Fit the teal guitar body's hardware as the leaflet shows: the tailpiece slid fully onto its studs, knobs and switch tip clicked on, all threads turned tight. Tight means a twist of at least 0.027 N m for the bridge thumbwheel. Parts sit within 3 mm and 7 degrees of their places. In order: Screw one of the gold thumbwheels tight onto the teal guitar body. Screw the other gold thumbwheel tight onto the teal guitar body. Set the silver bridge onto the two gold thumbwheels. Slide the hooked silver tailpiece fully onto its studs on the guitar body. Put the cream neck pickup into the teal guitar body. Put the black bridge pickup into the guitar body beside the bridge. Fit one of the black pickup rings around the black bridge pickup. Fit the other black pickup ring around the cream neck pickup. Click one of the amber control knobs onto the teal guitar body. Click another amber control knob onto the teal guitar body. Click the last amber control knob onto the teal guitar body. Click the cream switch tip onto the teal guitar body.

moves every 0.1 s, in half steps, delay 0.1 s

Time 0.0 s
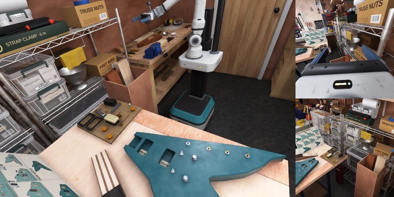C538 R468558574422507438438501578110e597515599

hold
B502500503
B508500509
B517500520
B527501533
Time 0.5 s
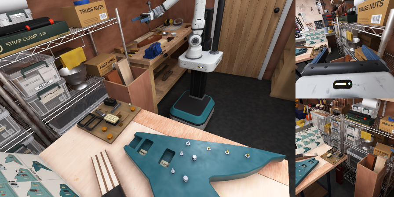C538 R468557573422507437437501578110e596515598

R499502494 B535501545
B542501556
R500500498 B547502567
B553503576
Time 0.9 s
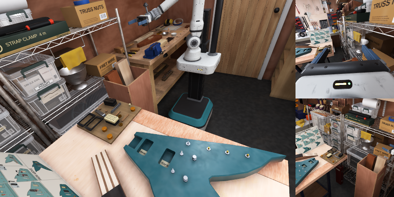C538 R464558549428507431431501572110e591515587

R499500496 B556504583
R500500498 B557505587
B556505589
B553506587
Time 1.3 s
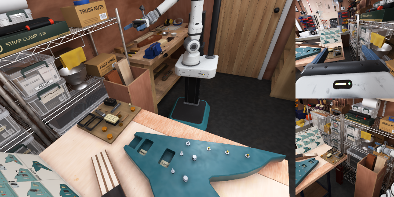C538 R463558509439507421421501561110e583515568

B551508582
B546508571
B540507561
B533509545
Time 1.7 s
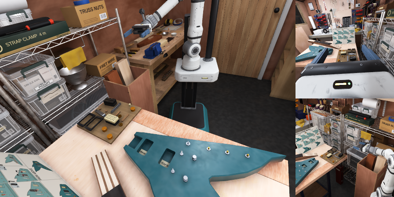C538 R471558470455507411411501545110e578515549

R502500500 B525509528
B515509512
R495498509
B506511493
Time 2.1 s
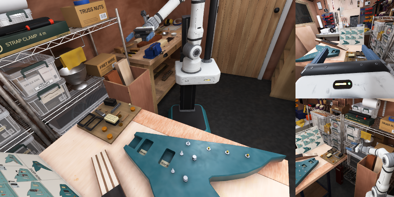C538 R477558453463507407407501537110e577515539

B512511493
B521511491
B528510484
B535508476
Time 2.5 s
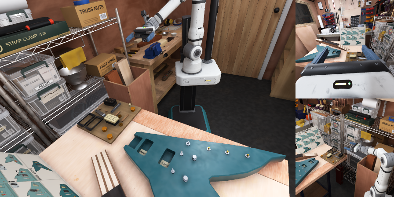C538 R478557448464507407407501536110e577515536

R498502502 B542508471
B548506465
B552505459
B556504453
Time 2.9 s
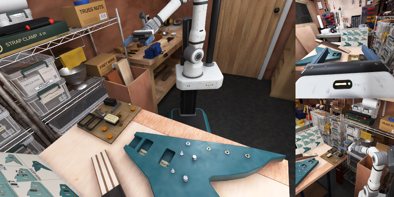C538 R475558433463507407407501537110e575515521

R498500500 B559502450
B561501448
B562499448
B562498450
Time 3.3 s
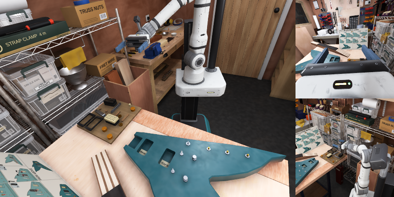C538 R466558413458507409409501542110e570515493

B560497453
B557497458
B554496461
B549496465
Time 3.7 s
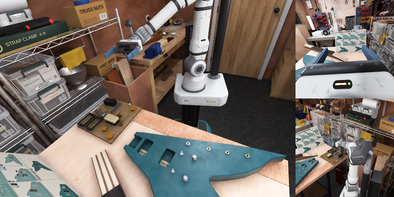C538 R456558398452507413412501548110e565515470

B543495470
B537495475
R502498502 B531495482
R500500498 B524495489
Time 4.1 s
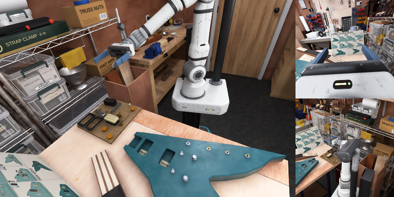C538 R447558389447507416415501553110e561515455

B516495494
B508494499
hold
hold
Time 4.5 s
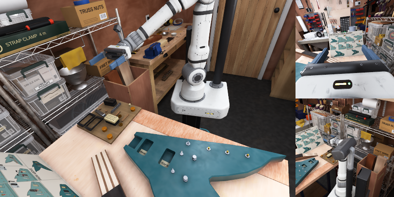C538 R445558386446507416416501555110e559515451

hold
hold
hold
hold
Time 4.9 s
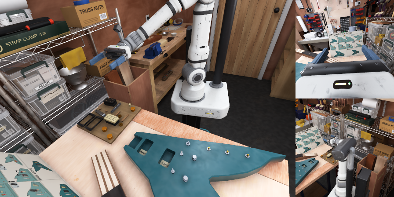C538 R445558386446507416416501555110e559515451

R507500483506490503460 B500500500
R516500464512480504460
R528506439519466505460
R540510427527454508460
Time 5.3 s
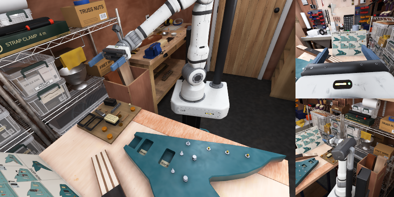C538 R447558381453511412412497547104e558515450

R550522425537442510460
R553534429545438509460
R553548445551440508460
R548554463555442508460
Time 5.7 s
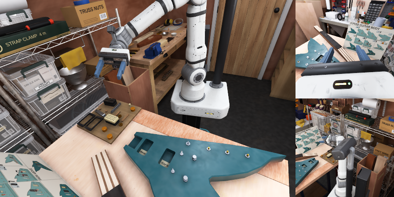C538 R457563367487534407402484507068e549515448

R535560483559448509466
R520562499565452510500
R504560517569458513500
R490554529571464515500
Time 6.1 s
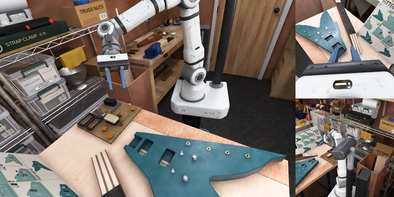C538 R463575364514570430407484466032e538516443

R470546540572472519500
R457536546571478523500
R447522544565484524500
R447512540557490523500
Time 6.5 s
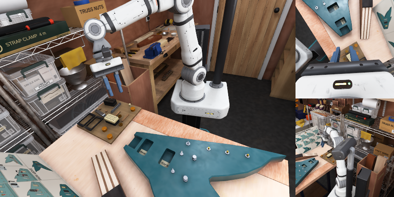C538 R455583373510597479418496443029e527519434

R457508530541494521500
R471508518526496514500
R487504508513498508500
hold
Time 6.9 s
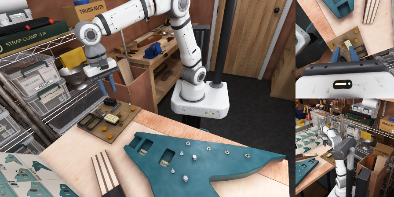C538 R448585377501600499420500440029e524521430

hold
hold
hold
R500504500
R500512502e500512500
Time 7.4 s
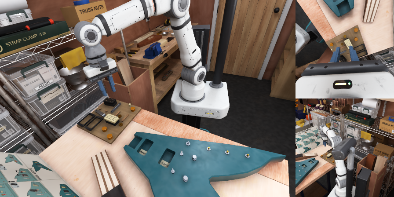C538 R448585377500600500420500440029e524521429

R500526502e500526500
R500538500e500540500
R500548500e500544500
R500556500e500546500
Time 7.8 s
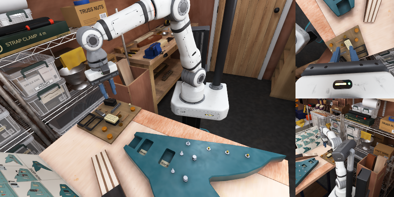C538 R448591377500600500420500440029e524528429

R500552500e500546500
R500546500e500546500
R500542500e500546500
R500544500e500546500
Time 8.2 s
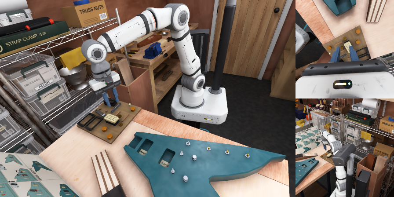C538 R448600377500600500420500440029e524535429

R500544500e500546500
R500546500e500546500
R500544500e500546500
R500544500e500546500
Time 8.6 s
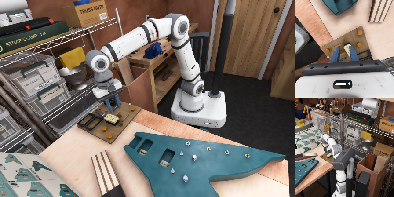C538 R448610377500600500420500440029e524546429

R500544500e500546500
R500546500e500546500
R500542500e500546500
R500534500e500546500
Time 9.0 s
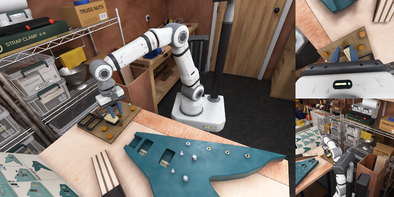C538 R448620377500600500420500440029e524556429

R500520500e502532500
hold
hold
hold
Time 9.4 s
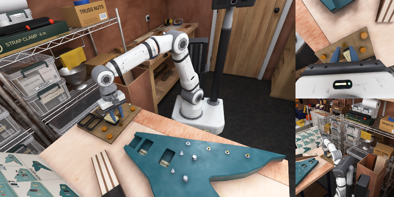C538 R448623377500600500420500440029e524560429

hold
R499520506500502500500
R498538510
R499546508498502500500
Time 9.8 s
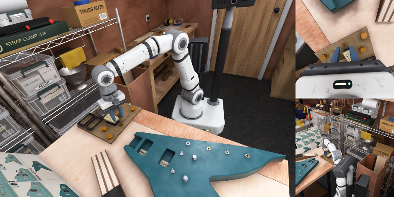C538 R448624377500600500419500441029e524560429

R500542502
R500540500
R500538500
R500526500
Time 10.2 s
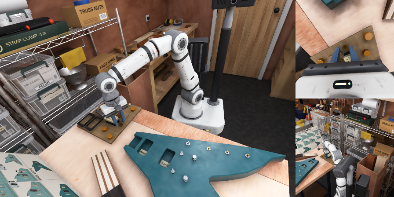C538 R448633378500600499419499441029e523560430

R500512500
R500504500
hold
hold
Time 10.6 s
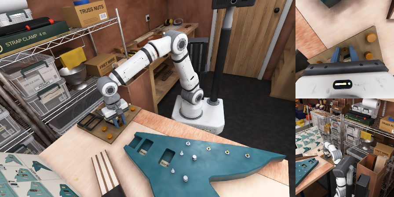C538 R448636378500600499419499441029e523560429

R500500500502500500471
hold
R500500500500500500500
hold
hold
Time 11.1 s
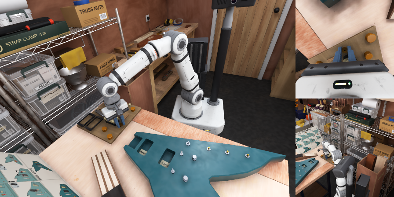C538 R448636378499600500419500441017e523560429

hold
R507476491500494500500
R517454480500482500500
R532446464500450500500
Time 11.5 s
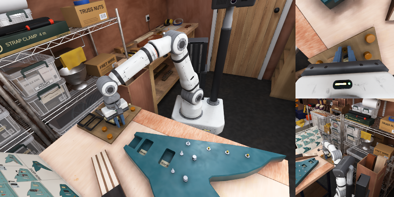C538 R449634377500600500421499439017e523560429

R540460453500420500500
R540472450498402500500
R537480455498398498500
R535482459498396498500
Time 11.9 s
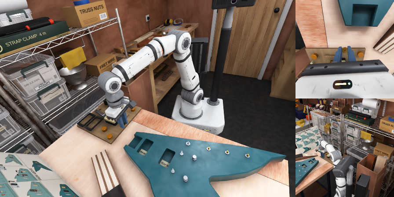C538 R456626368499600499464499407017e526559428

R535486459500396498500
R537486457498396500500
R537488459498396500500
R537488459498396500500
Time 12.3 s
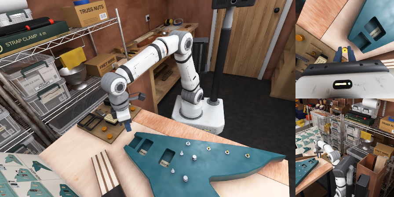C538 R464623359500600500543499410017e528559425

R535490459500396500500
R535490457500396498500
R535490459500398498500
R535492459498398498500
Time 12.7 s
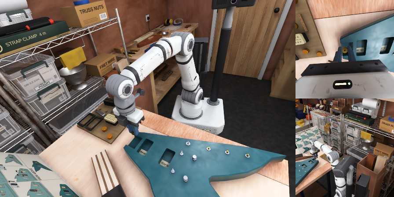C538 R471621350501600501592500461017e529560421

R535492459498396500500
R537492457498396500500
R537492457498396500500
R537494459498396498500
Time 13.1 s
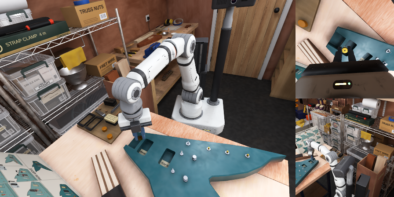C538 R478619343500600501597500522017e530561418

R535494459498396498500
R535494457498398500500
R535494457498398500500
R537496459498396500500
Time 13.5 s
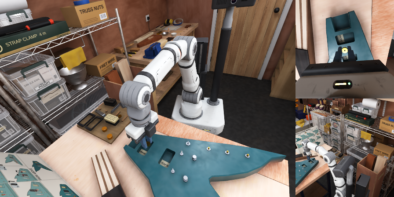C538 R485618333500600501551500586017e531563413

R537496457498396500500
R537496457498396500500
R535498457498396500500
R535502459500396498500
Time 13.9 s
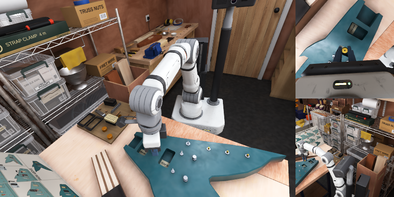C538 R492617326499600500490500600017e532564409

R537502457500398498500
R541504454498406498500
R542508452498420500500
R532514462498448500500
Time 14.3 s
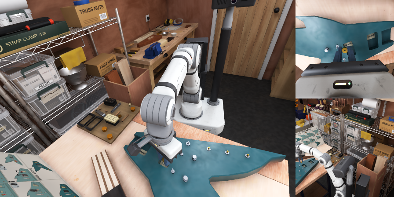C538 R500618317500600500430500571017e533567403

R522516475500474500500
R510512489
hold
hold
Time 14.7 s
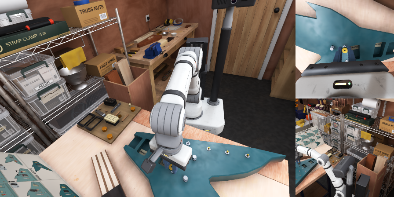C538 R503621312499600500418499558017e534569399

hold
hold
R502504500498498500500
R506508503498498502500
R506516503
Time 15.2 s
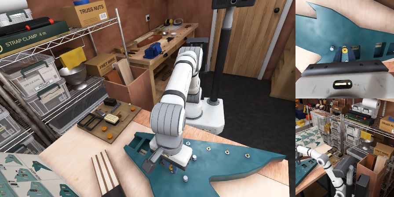C538 R504621312500600499418500557017e534569399

R502522500
R498526500
R498524500500508500500
R500514502498550500500
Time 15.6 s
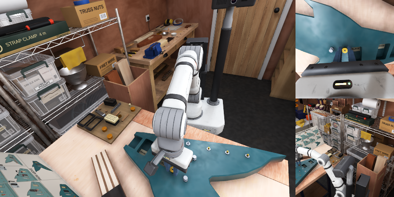C538 R504626312499600499419500559017e535568400

R498506502500594500500
R498500502500622500500
R499500504500626500500
R499500504500628500500
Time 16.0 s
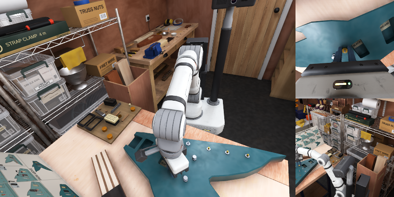C538 R504627313499600499469501595017e535568400

R500500502500628500500
R502500502500628500500
R502500502500626500500
R502500502498626500500
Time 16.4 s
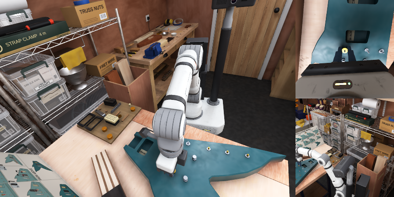C538 R504627313499600499563501578017e535568401

R502500500498628500500
R502500500500628500500
R502500500500628500500
R502500498500628500500
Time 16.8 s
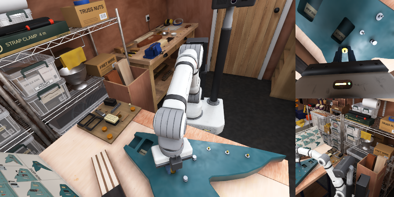C538 R504627314499600499599501512017e535567401

R502500498498628500500
R502500498498628500500
R500500498500628500500
R501500496500628500500
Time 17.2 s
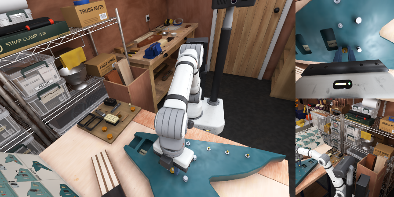C538 R505627313499600499564500423017e536567401

R501500496500628500500
R499500496498628500500
R499500496498628500500
R498500498500628500500
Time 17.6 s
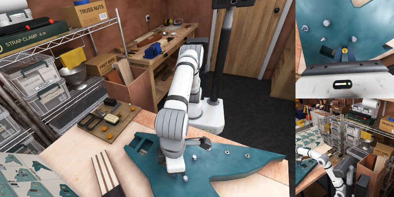C538 R505627313499600499492499400017e536568401

R496500497500628500500
R496500497500626500500
R496500497500626500500
R496500499500628502500
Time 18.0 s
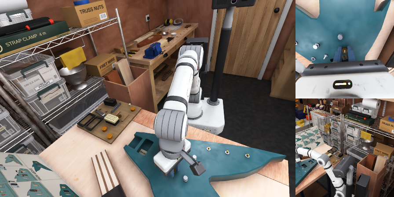C538 R505627312500600499418499442017e535568400

R496500499500620502500
R498500500500578500500
R498500500500534500500
hold
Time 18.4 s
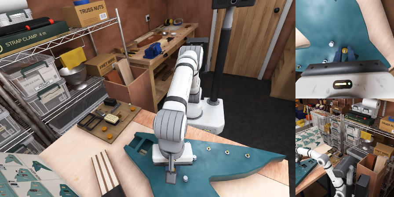C538 R504627312499600499400499506017e535568400

R500500500
hold
R500500500500500500510
R500500500500500500508
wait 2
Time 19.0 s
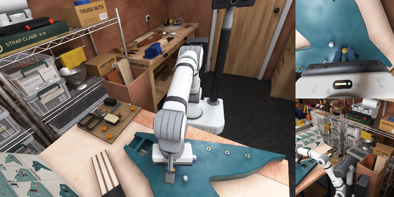C538 R504627312499600499400499508022e535568400

R500500502500474500500
R502500502500428500500
R502498502500392500500
R504498501500378500500
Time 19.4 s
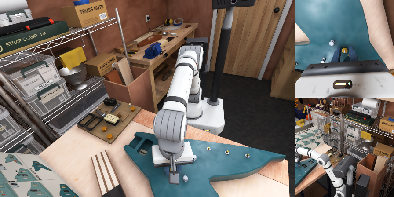C538 R505627312499600499403499477025e535568400

R502500502500376500500
R502500502500376500500
R500500502500376500500
R500498502500376500500
